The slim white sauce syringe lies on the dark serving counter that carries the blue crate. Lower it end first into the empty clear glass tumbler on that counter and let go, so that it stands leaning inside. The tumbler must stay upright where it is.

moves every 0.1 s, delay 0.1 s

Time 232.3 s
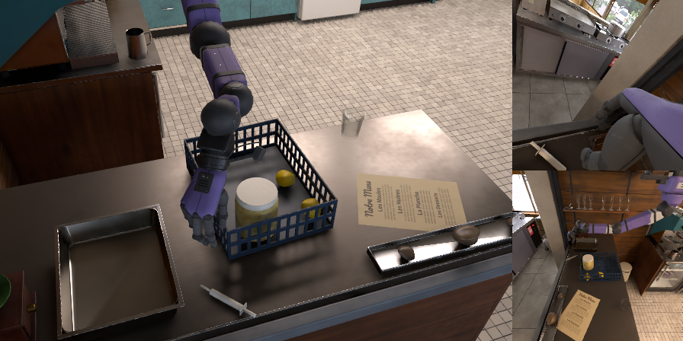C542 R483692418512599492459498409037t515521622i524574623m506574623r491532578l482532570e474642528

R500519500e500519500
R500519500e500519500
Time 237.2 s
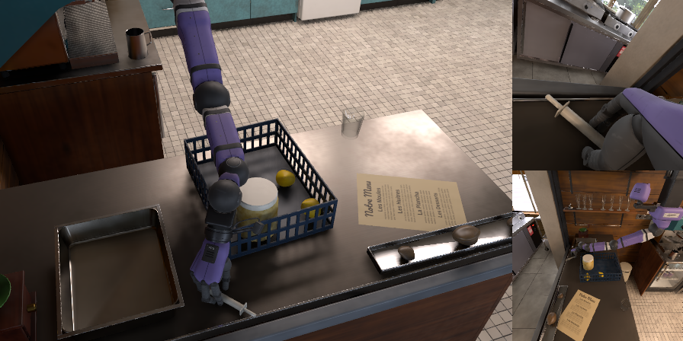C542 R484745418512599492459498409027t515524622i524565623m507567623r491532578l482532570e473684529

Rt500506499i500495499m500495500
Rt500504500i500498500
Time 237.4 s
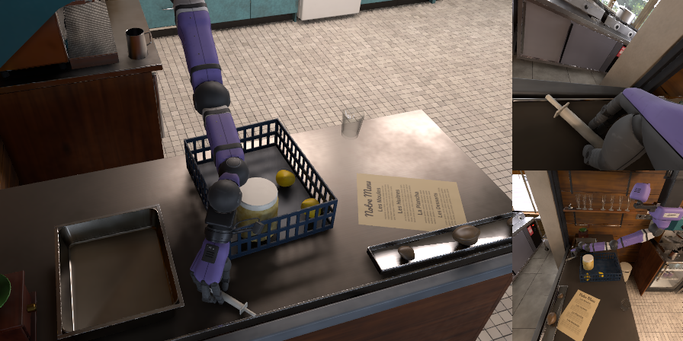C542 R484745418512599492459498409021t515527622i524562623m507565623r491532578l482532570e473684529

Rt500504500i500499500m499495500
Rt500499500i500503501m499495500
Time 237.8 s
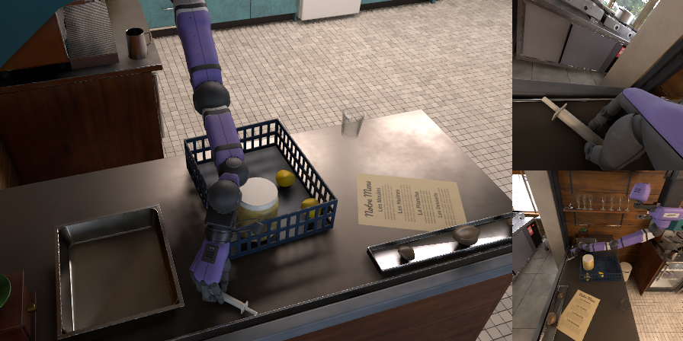C542 R483745418512599492459497409015t515531622i524560622m506562623r491532578l482532570e473684529

Rm500495500
Rm500494500
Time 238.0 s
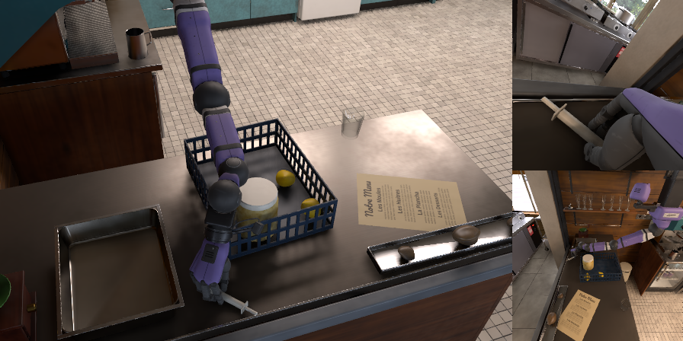C542 R483745418512599492459497409017t514529622i524562623m507559623r491532578l482532570e473684529

Rm500494499
Rt501503500i499498500m500498499
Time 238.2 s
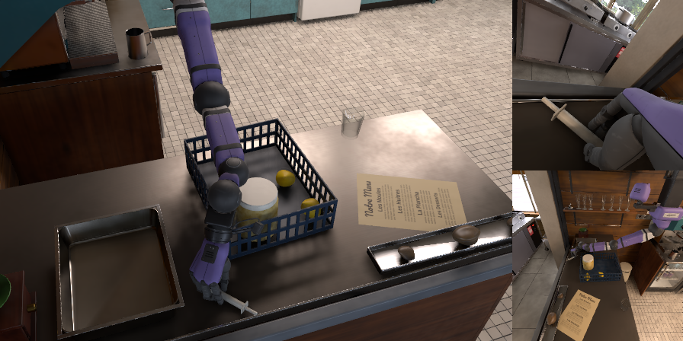C542 R483745418512599492459497409016t514528622i524563623m506557624r491532578l482532570e473684529

Rt501509498i499495499m499497498r500499498l501500499
Rt501514496i499493498m499496497r500499496l502499496
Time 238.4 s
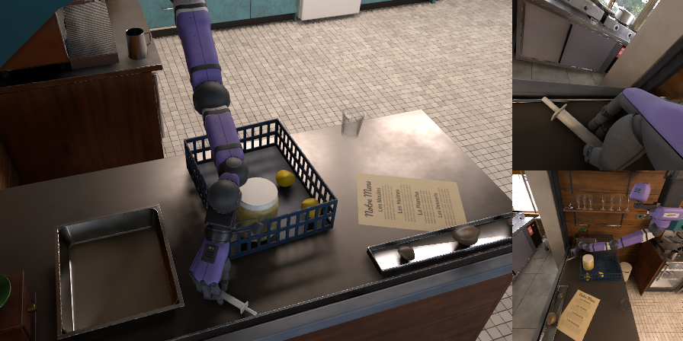C542 R483745418512599492459497409016t515528622i524562623m507555623r491532578l482532570e473684529

Rt501513496m499494497
Ri499495499m499492497r500499496l502499496
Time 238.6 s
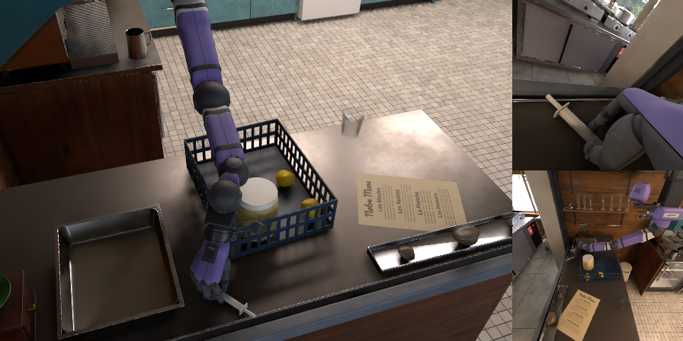C542 R484745418512599492459497409013t515530622i523560622m506556623r491531578l482532570e473684529

Rm500493497r500499496l501499496
Rr500499496l501499496
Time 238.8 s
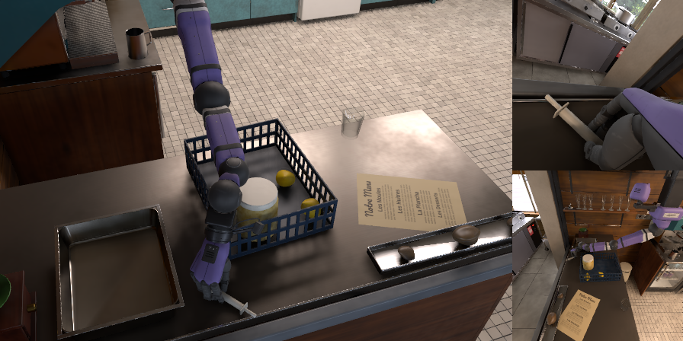C542 R484745418512599492459497409011t515531621i523559622m506556623r491531575l483531566e473684529

Rr500499496l501499496
Ri500496499r500499496l501500496
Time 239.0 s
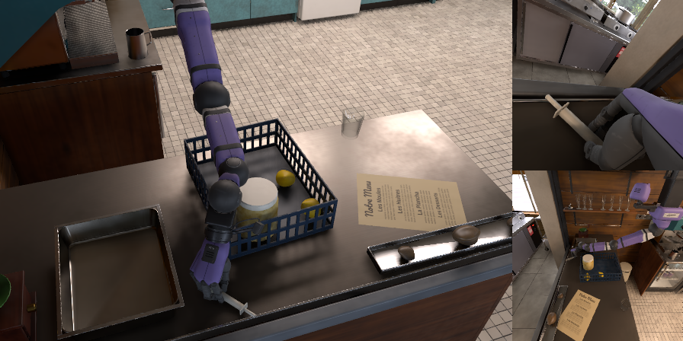C542 R483745418512599492459497409011t515531622i523559622m507556623r492530572l483530563e473684529

hold
R500501502t500512496r500499496l500500498
R500497502r500499496l500500498
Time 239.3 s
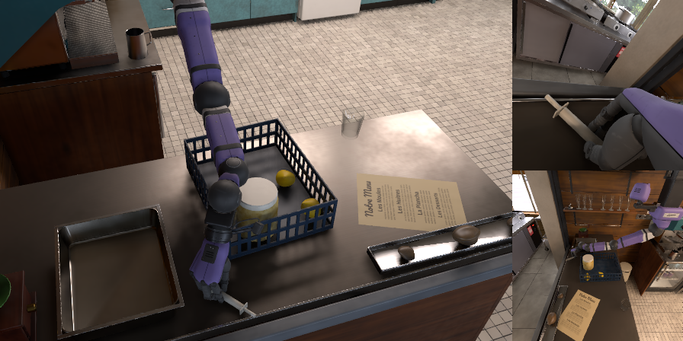C542 R483745418512599492459497409011t515531622i523558622m507556623r492529569l484530560e473684529

R500489501
R501480500m499493497r500500496l500501499
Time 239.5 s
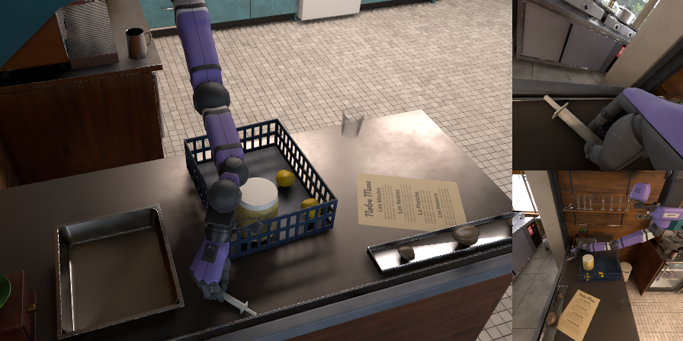C542 R483745419512599492459498409011t515531622i524558622m507556623r492528568l483530559e473685529

R501473499
R500472500
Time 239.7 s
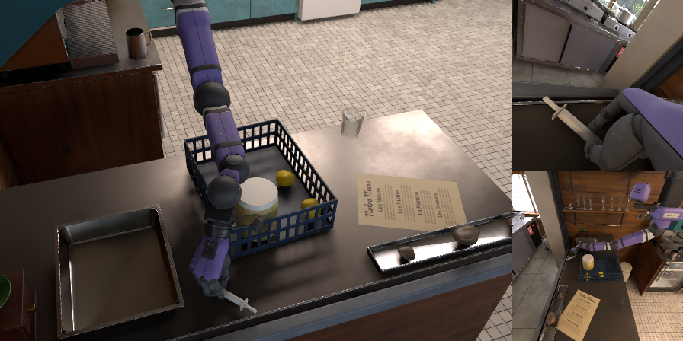C542 R483741418512599492459498409011t515531622i524558622m507556623r492528566l483530557e473685529

R500476500
R500482500
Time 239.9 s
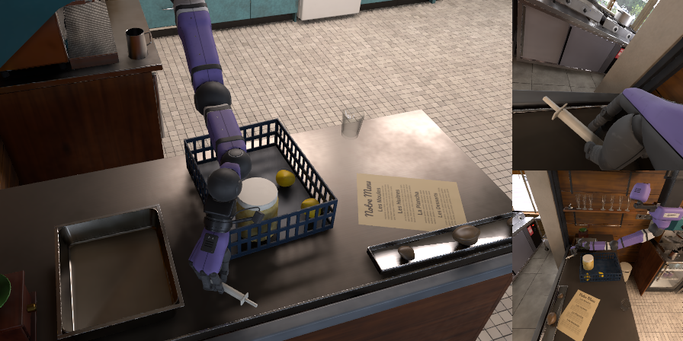C542 R484735419512599492459498409011t515531621i524558622m507556623r492528565l483531557e474685529

R500491500
hold
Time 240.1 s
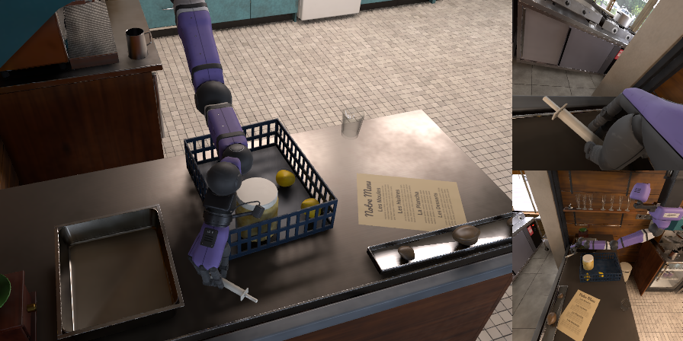C542 R484732419512599492459498409011t515531621i524558622m507556623r492528565l483531557e474684529

hold
R500499500
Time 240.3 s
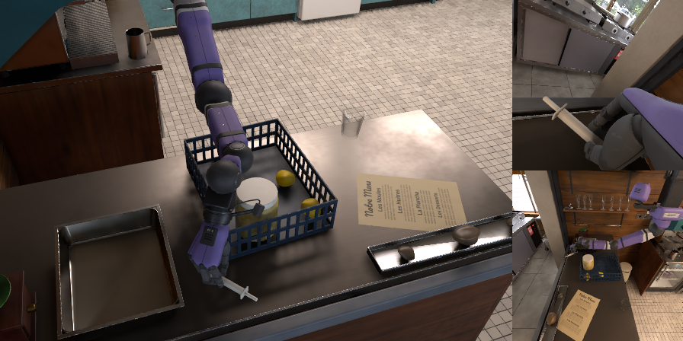C542 R484731419512599492459498409011t515531621i524558622m507556623r492528565l483531557e474684529

R502499500500499500500
R510498502500497501500
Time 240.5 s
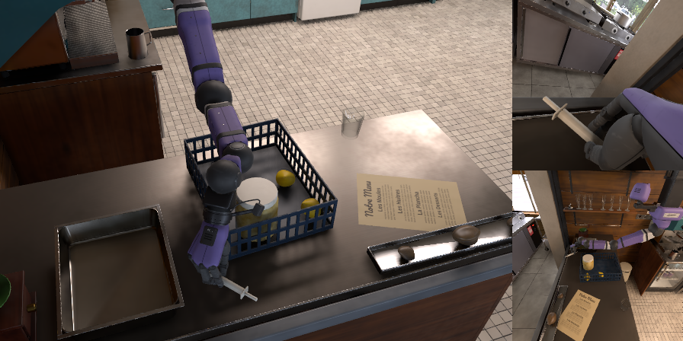C542 R484731419512599492459498409011t515531621i524558622m507556623r492528565l483531557e474684529

R520497505499494503500
R533494509497490505500
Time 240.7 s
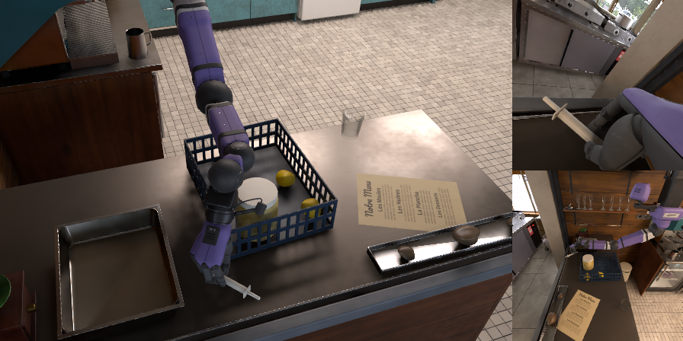C542 R486730419511599493462497408011t515531621i524558622m507556623r492528565l483531557e475684529

R542492512496487506500
R549491516496484507500
